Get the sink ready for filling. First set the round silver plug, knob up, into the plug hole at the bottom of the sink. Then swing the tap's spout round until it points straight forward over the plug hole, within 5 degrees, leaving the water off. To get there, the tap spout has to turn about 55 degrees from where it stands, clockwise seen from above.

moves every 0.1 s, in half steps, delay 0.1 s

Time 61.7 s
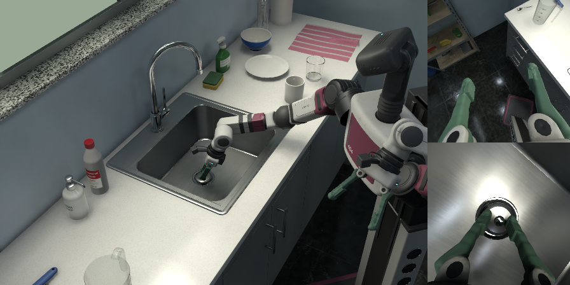C540 R479850617461592506515500599034e557783620 L571720446446576463435491575100e650686435

hold
hold
hold
R500494500
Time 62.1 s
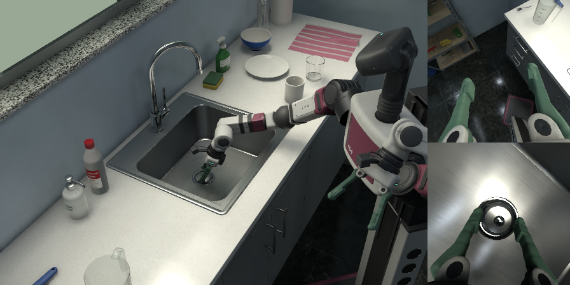C540 R479850618462592506515500599060e557783620 L571720446446576463435491575100e650686435

R498472500500500502500
R498446502501500504500
R499422504501500504500
R501404506
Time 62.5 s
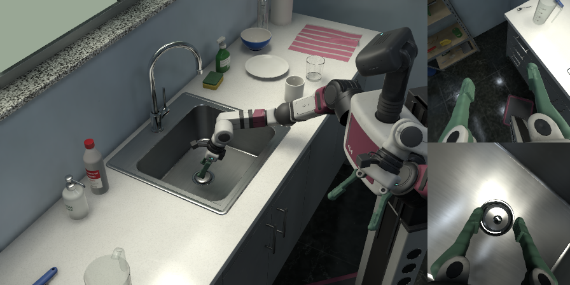C540 R478839618459591507515500599060e559780626 L571720446446576463435491575100e650686435

R501396506500498502500
R503396508502496500500
R506396511501496496500
R508396513501496494500
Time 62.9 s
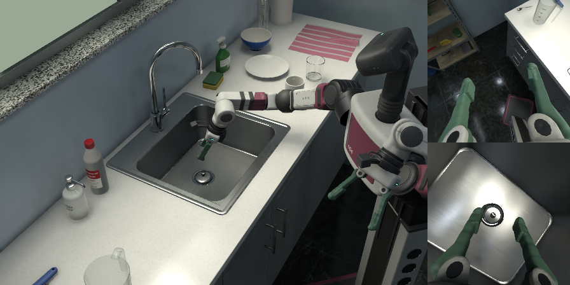C540 R479815620459591507513499599060e558770634 L571720446446576463435491575100e650686435

R508398515501494494500
R509398519501492494500
R509398521501492494500
R509396521501494494500
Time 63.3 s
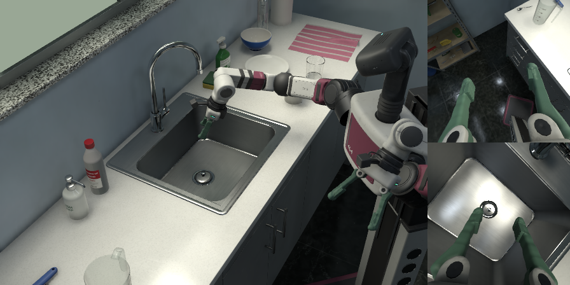C540 R481793624463593506508497600060e556755641 L571720446446576463435491575100e650686435

R508398523502494498500
R506400523504494501500
R504400526505494503500
R502400526503494506500
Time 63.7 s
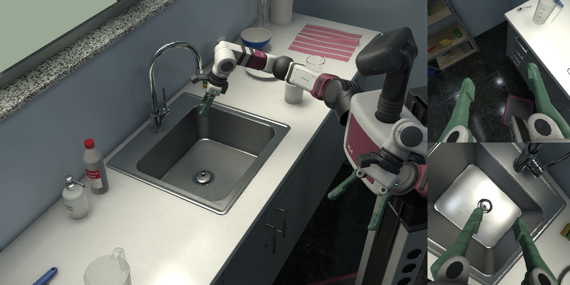C540 R483772628463593506504495600060e555744643 L571720446446576463435491575100e650686435

R500400526503494508500
R500400526506494509500
R500400528505494507500
R503402532505494507500
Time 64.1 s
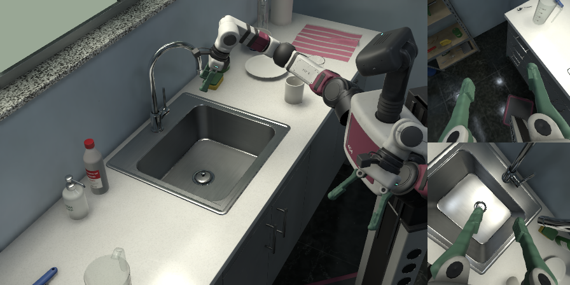C540 R483750634457590507499492600060e556732645 L571720446446576463435491575100e650686435

R501408544507494505500
R501414559506492501500
R500430573504490497500
R497450583505490495500
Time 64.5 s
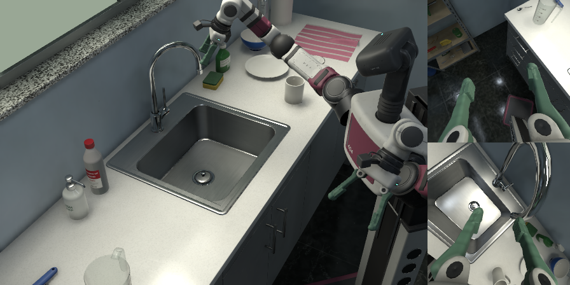C540 R483729646455589507493489599060e553722642 L571720446446576463435491575100e650686435

R496470578505492493500
R498484561505494495500
R497494533504496497500
R498498511
